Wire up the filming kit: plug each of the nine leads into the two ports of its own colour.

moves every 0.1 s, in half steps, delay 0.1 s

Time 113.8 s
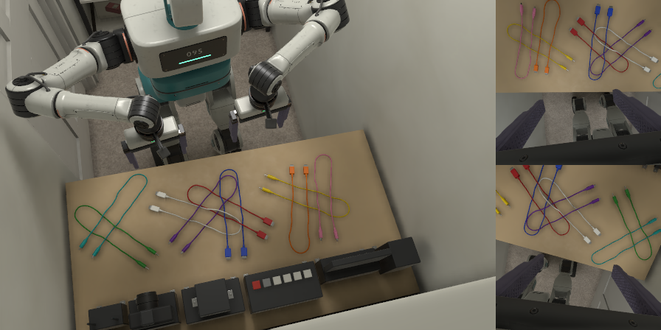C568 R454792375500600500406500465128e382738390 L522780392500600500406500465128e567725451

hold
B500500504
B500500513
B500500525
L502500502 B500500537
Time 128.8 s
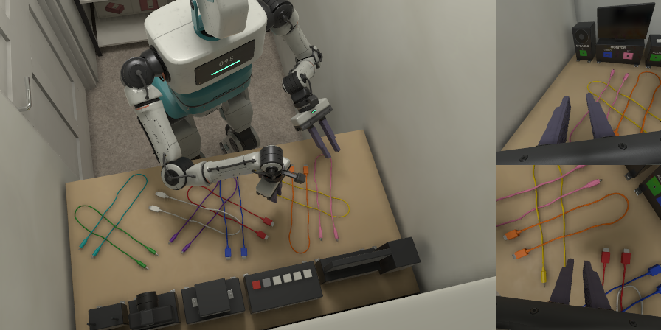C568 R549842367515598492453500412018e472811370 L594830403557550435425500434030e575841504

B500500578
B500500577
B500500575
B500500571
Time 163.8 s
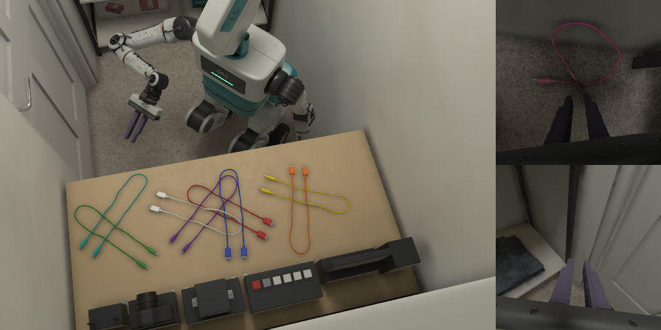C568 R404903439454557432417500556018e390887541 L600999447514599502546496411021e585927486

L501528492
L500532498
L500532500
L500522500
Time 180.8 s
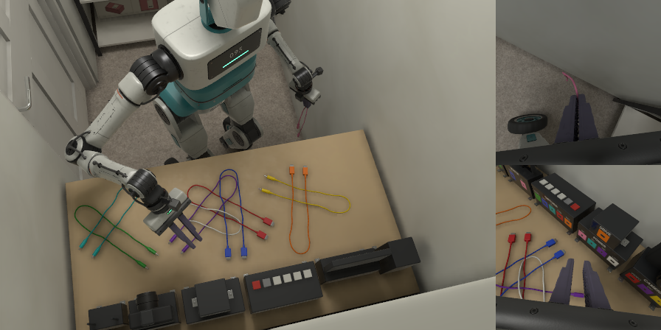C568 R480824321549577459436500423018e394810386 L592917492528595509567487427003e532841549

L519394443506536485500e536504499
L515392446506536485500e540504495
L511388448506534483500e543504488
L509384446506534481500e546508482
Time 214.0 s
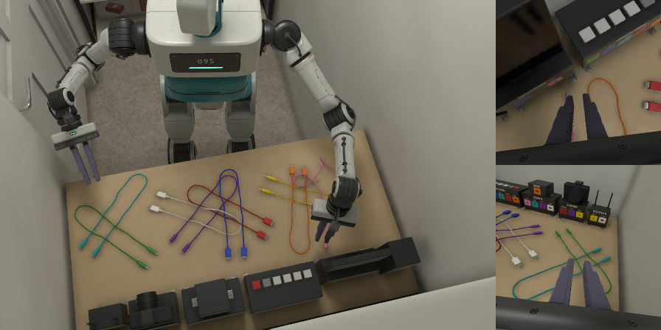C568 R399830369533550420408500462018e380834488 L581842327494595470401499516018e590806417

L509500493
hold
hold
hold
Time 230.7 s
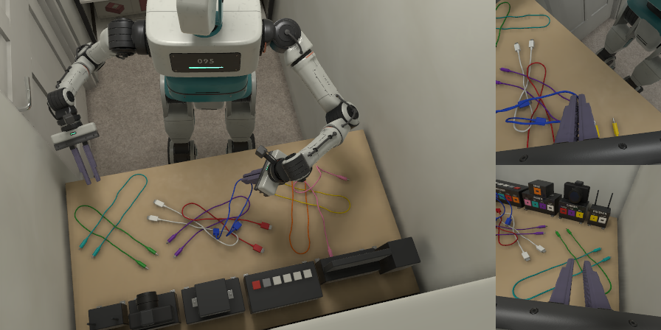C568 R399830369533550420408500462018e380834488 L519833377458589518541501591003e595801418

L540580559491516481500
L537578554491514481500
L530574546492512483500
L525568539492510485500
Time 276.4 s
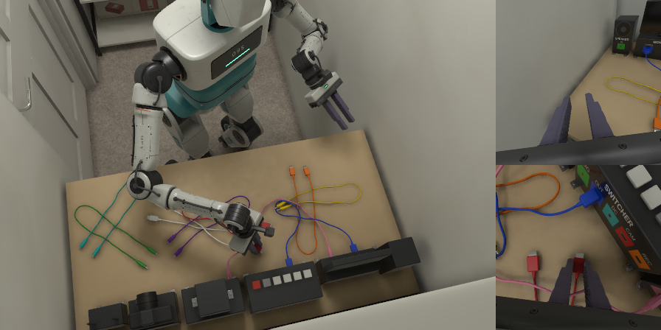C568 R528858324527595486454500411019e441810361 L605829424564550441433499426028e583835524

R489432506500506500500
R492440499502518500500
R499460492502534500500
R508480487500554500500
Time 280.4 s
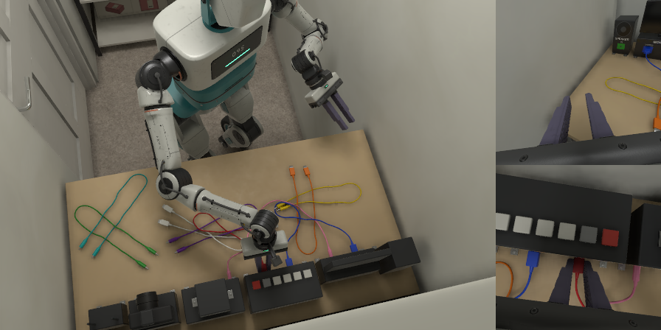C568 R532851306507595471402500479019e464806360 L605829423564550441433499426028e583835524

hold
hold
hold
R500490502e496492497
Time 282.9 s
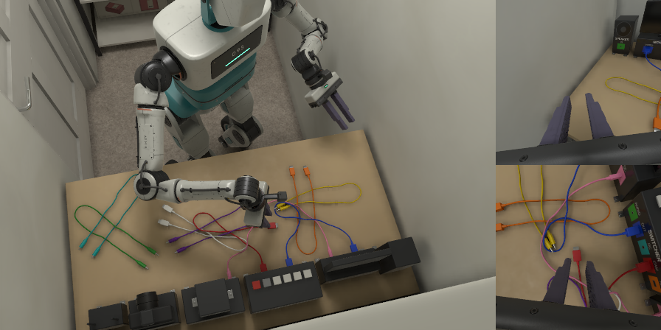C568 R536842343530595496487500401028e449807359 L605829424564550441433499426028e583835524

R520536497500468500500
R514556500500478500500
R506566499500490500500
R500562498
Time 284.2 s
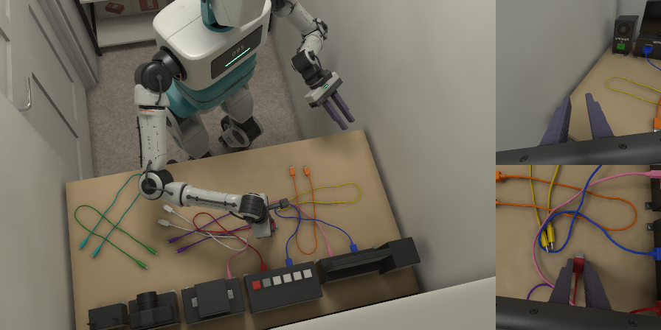C568 R540859343531595503509501400019e449812362 L605829424564550441433499426028e583835524

R490446499
R486430498
R488440500
R492462499
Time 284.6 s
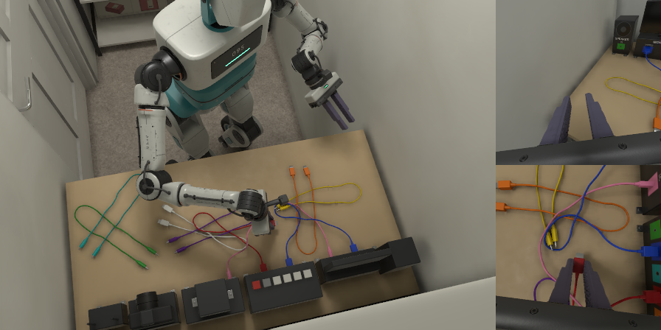C568 R538847342531595503508500400019e449807360 L605829424564550441433499426028e583835524

R496482501500500500500
hold
hold
hold
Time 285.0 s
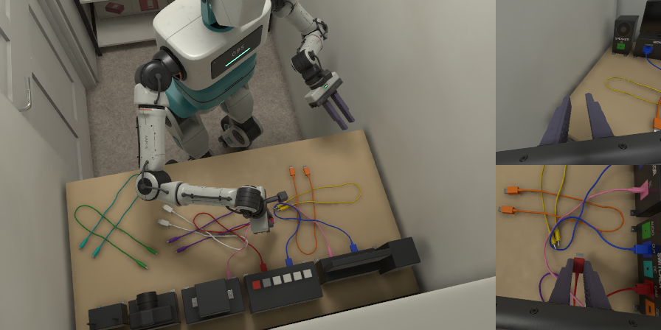C568 R537844343531595503508500400019e449807359 L605829424564550441433499426028e583835524

hold
hold
R502502500
hold
hold
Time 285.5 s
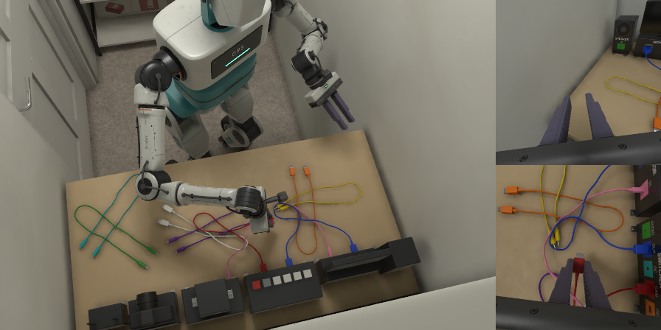C568 R537844342531595503508500400019e449807359 L605829424564550441433499426028e583835524

hold
B500500496
B500500484
B500500467
R498500498 L498500498 B500500451
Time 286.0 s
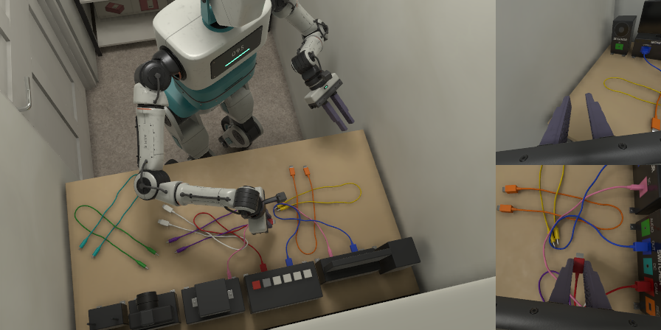C568 R533844341531595502505500400019e443807361 L603829420562550439430499428028e585835519

R496500499 B500500441
L498500498 B500500435
R498500500 B500500435
B500500440
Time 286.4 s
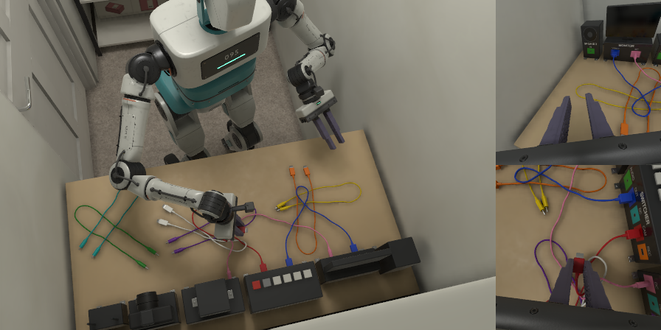C568 R506844334531595496487500401019e421807371 L590829398550550429418499442028e590835499

B500500450
B500500463
R502500500 B500500480
L502500502
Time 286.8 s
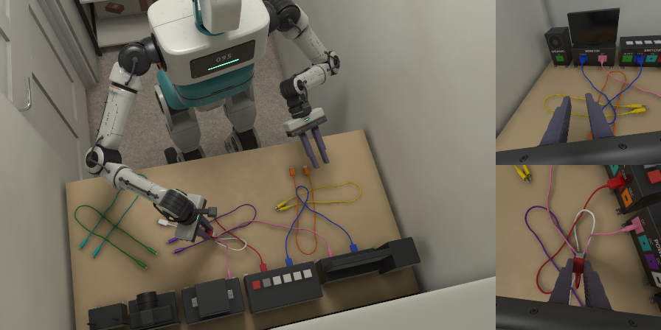C568 R486844332530595492473500404019e408807379 L578829384540550423411499454028e591835486

R504500499 L504500501
hold
hold
hold
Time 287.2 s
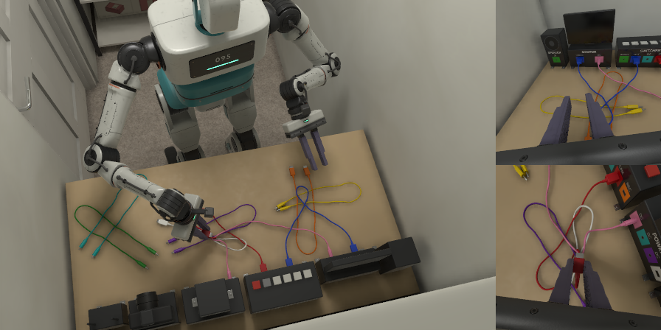C568 R486844332530595492473500404019e409807379 L578829385539550423411499454028e592835487

R496500497500504500500
R490500489500510500500
R474500475500526500500
R458500459500542500500
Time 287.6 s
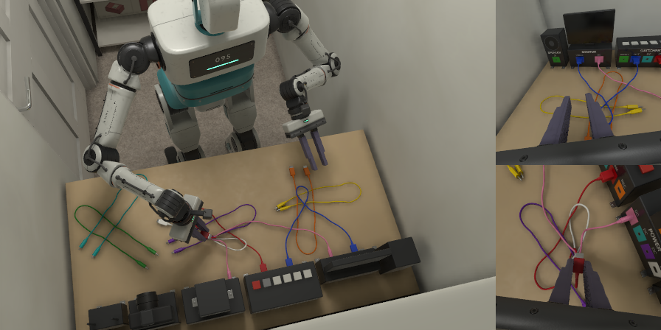C568 R483844329529595489464500407019e408807379 L578829385539550423411499454028e592835487

R442500445500556502500
R431500435500566502500
R426498431500570502500
R427500433500570502500
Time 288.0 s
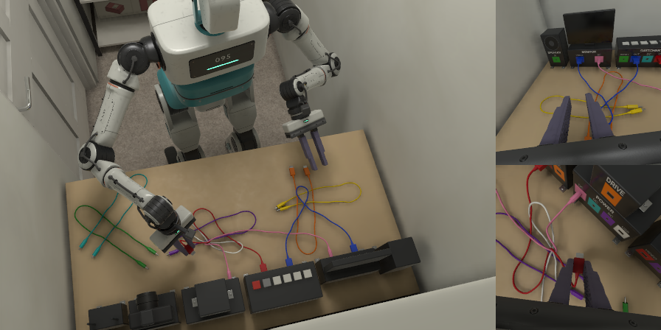C568 R469844316520595478425501434019e405806380 L578829385539550423411499454028e592835487

R431502435498566502500
R437508438498560502500
R454522446500546500500
R474534453500528500500
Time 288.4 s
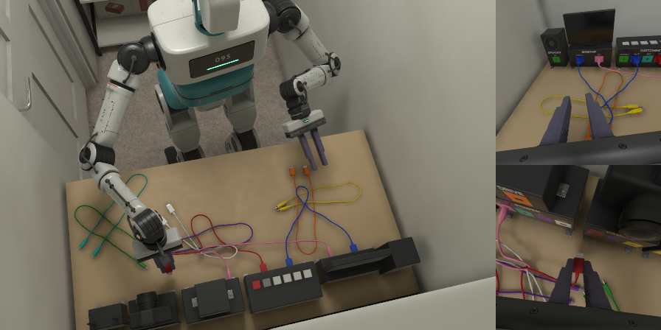C568 R456846302509596472404501473019e407804378 L578829385539550423411499454028e592835487

R491530463498514502500
R500516472
R502506486
R499502496
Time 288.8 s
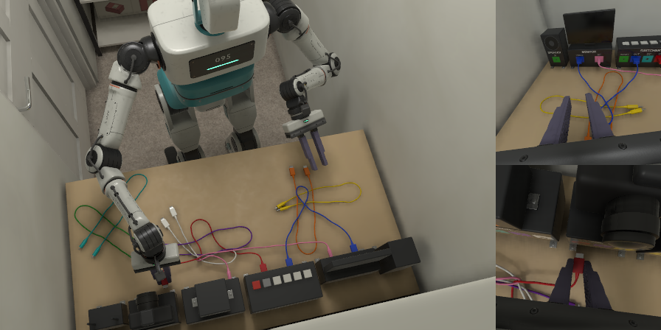C568 R455851296506596471402500479019e412804377 L578829385539550423411499454028e592835487

hold
hold
R502500498
R501500494
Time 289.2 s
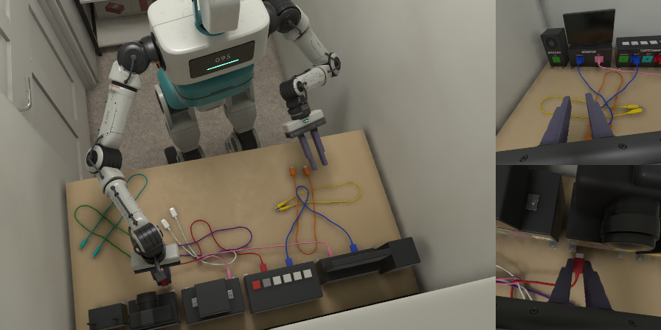C568 R456851296506596471402500479019e412804377 L578829385539550423411499454028e592835486

R505498489
R506498487
R506500487
R504500485500500498500
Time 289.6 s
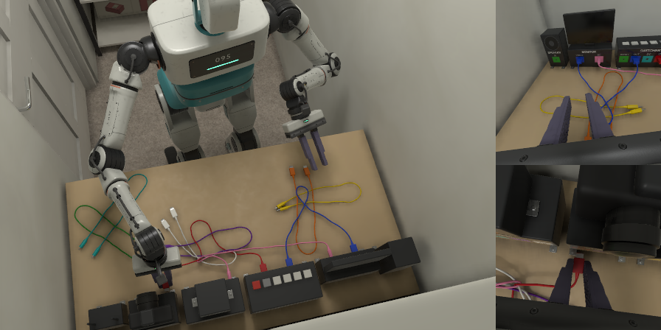C568 R457851294506596471402500479019e415803376 L578829385539550423411499454028e592835487

R504500485
R502498484
R502498484
R503498479
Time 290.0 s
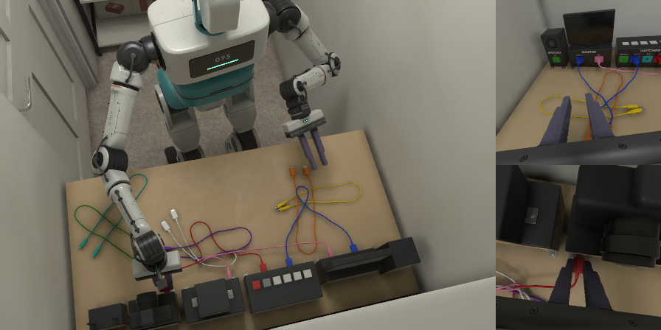C568 R457851291507596473402501479019e418801374 L578829385539550423411499454028e592835487

R505498475
R506498471
R506500471
R505498475
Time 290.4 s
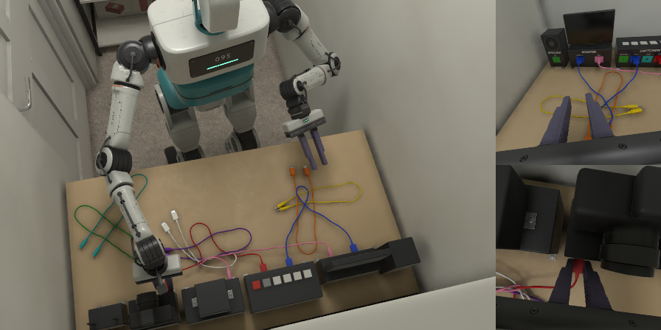C568 R457851290506596474402501479019e421800373 L578829385539550423411499454028e592835487

hold
hold
hold
R504500483
R501500492
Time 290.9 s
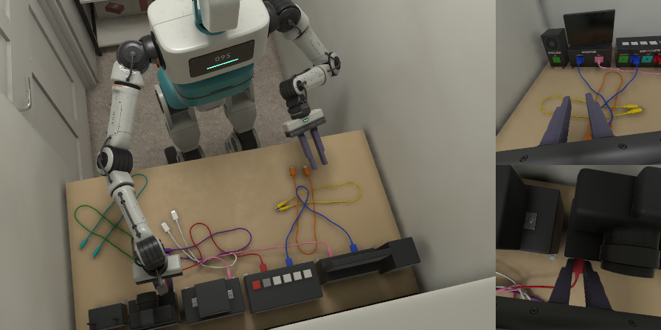C568 R457851290506596474402500479019e420800373 L578829385539550423411499454028e592835487

R502500498
R500500502
R500500502
hold
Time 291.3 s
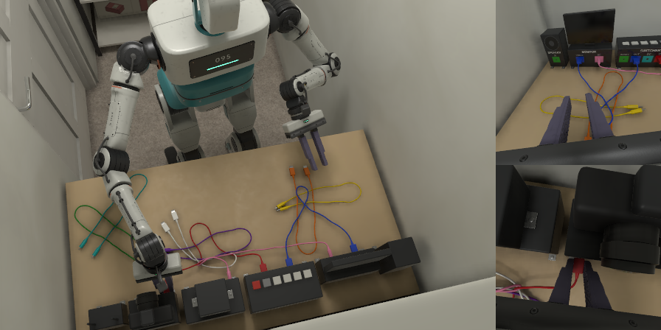C568 R457851290507595471402500479019e418802374 L578829384539550423411499454028e592835486

hold
R500500502500500500510
R500500502500500500509
hold
hold
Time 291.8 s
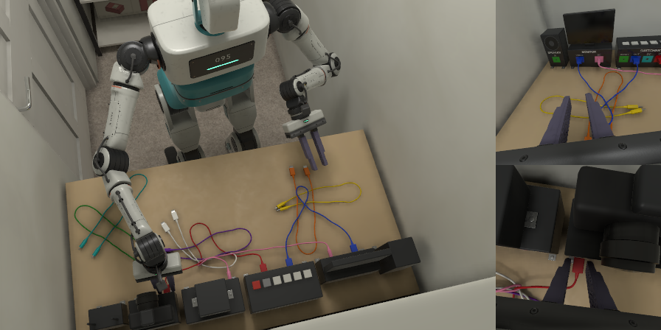C568 R457851290507595471402500479029e417802374 L578829385539550423411499454028e592835487

R500496502 L497500496502502500500
R499486504 L490502489504506501500
R499466510 L476508471511516507500
R500444518498498500500 L456516443523530509500
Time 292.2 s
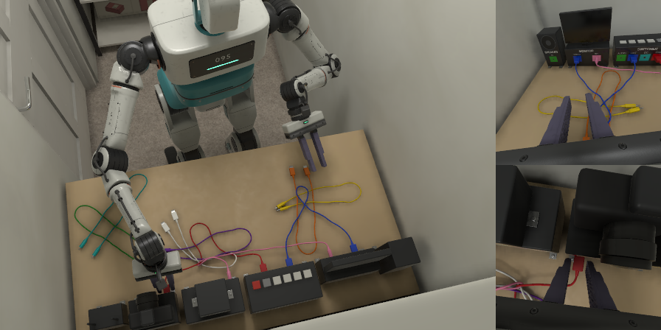C568 R457847292507595471402500479028e416801374 L575830381534554423409499459028e592834483

R508442531492498499500 L439522419536542509496
R521458550483498496500e447516523 L425524407542550511500
R534474570475498493500 L419522406545554508494
R543482583469496492500 L423520409545556502500
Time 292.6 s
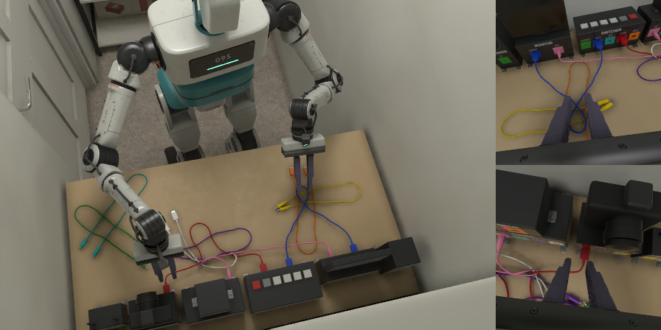C568 R461837302509591459403500477028e406804379 L560835362504577436400500494022e589827458

R548488586466494490500 L430520416542552498500
R545490581469494492500 L440518427536546495500
R540490573473496492500 L447514434531540492500
R540490569475496491500 L456514441527536490496
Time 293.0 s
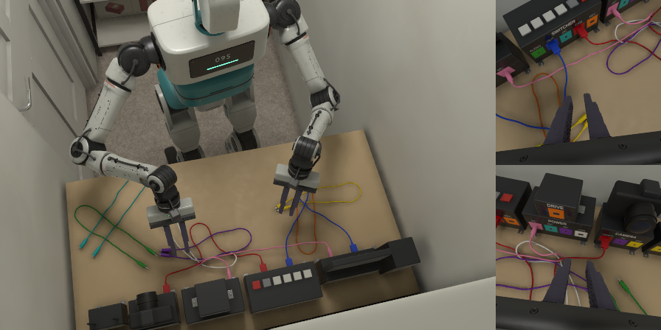C568 R471834320516577439403500474028e396811388 L547839345488592463404500529022e579811433

R535492564477496493500 L463512452523530489500
R532492558479496493500 L470510460519526489500
R532490558479496493500 L475510461515524490500
R535490564475496493500 L481508466511518492500
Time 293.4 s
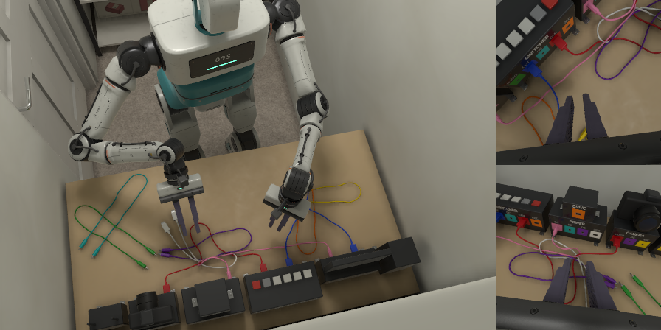C568 R478832333522564427404500471028e394816393 L540841336489597481413499549018e564794419

R538488570473498494500 L487506478507512493500
R530490557479498493500 L494504489503506496500
R516492532487498496500
R508496511
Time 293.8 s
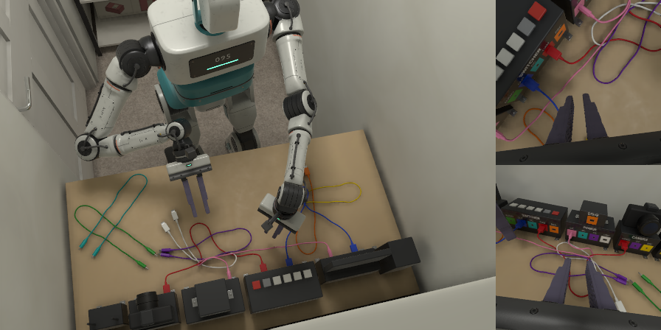C568 R484830345526551418405500470028e396823397 L538842333490598486416500554018e556786416

hold
R500502500
hold
hold
B500500497
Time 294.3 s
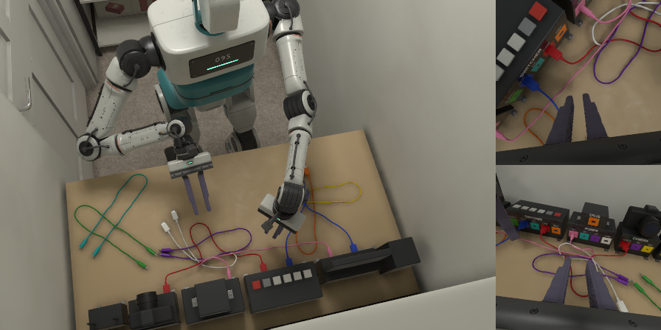C568 R484830345526550418405500470028e396823397 L538842333491598485416500554018e556787416

B500500490
B500500480
L498500500 B500500470
R498500498 B500500462
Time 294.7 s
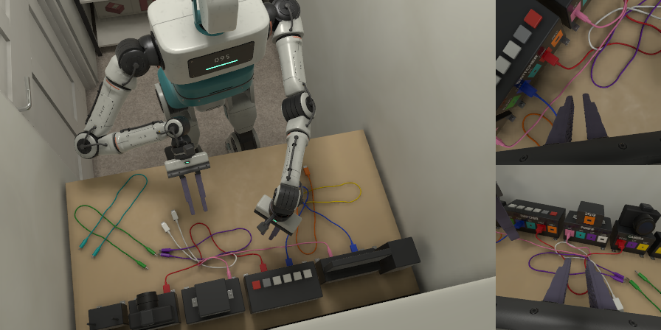C568 R478830346523550417404500474028e392823402 L532842330490598486418500557018e552787412

L498500500 B500500454
R498500500 B500500446
B500500439
L498498498 B500500433
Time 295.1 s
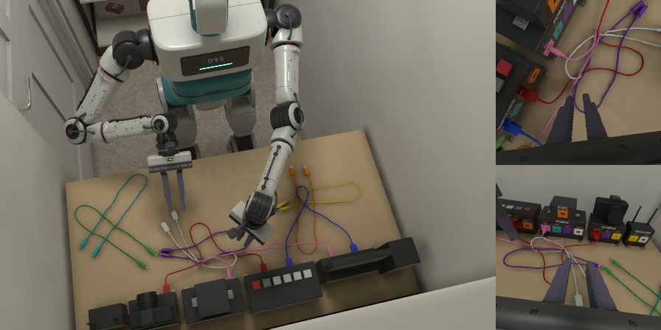C568 R458830348510551414401500488028e380823418 L508842325488598487427500569018e540787402

B500500428
L498500500 B500500425
B500500422
B500500420
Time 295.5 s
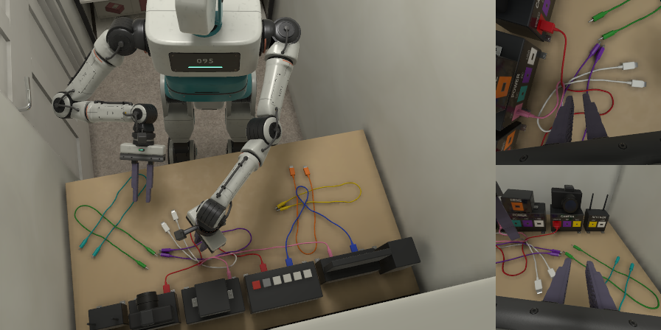C568 R429830357491551414401500510028e369823443 L473842323485598490445500583018e520787391

R498500500 B500500420
B500500421
B500500423
B500500426
